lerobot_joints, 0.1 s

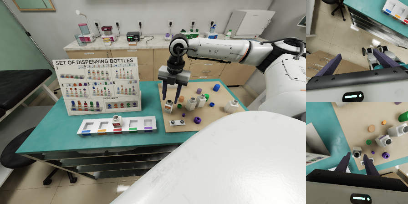R joints 100 73 -96 115 -86 92 -78, 395 -346 108, 0 0 -100, -87 -50 0, 52. L joints 121 71 -89 121 115 -110 55, 330 310 250, 0 0 -100, 0 -100 0, 128. Torso joints 374. Base. Head -36 46. Camera 135 -47 485, 56 -41 -72, -59 -81 0
{"right_j1.pos": 100.2, "right_j2.pos": 72.8, "right_j3.pos": -96.5, "right_j4.pos": 114.8, "right_j5.pos": -85.7, "right_j6.pos": 92.0, "right_j7.pos": -77.9, "right_grip.pos": 41, "left_j1.pos": 120.7, "left_j2.pos": 71.0, "left_j3.pos": -89.3, "left_j4.pos": 121.1, "left_j5.pos": 114.9, "left_j6.pos": -109.5, "left_j7.pos": 54.7, "left_grip.pos": 100, "t1.pos": 374.5, "forward.pos": 0.0, "left.pos": 0.0, "turn_left.pos": 0.0, "pan.pos": -35.9, "tilt.pos": 46.0}

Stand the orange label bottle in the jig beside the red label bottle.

{"right_j1.pos": 97.0, "right_j2.pos": 73.0, "right_j3.pos": -97.7, "right_j4.pos": 115.0, "right_j5.pos": -88.5, "right_j6.pos": 88.3, "right_j7.pos": -77.9, "right_grip.pos": 41, "left_j1.pos": 120.7, "left_j2.pos": 71.0, "left_j3.pos": -89.3, "left_j4.pos": 121.1, "left_j5.pos": 114.9, "left_j6.pos": -109.5, "left_j7.pos": 54.7, "left_grip.pos": 100, "t1.pos": 374.5, "forward.pos": -0.2, "left.pos": 0.0, "turn_left.pos": 0.0, "pan.pos": -35.9, "tilt.pos": 46.0}
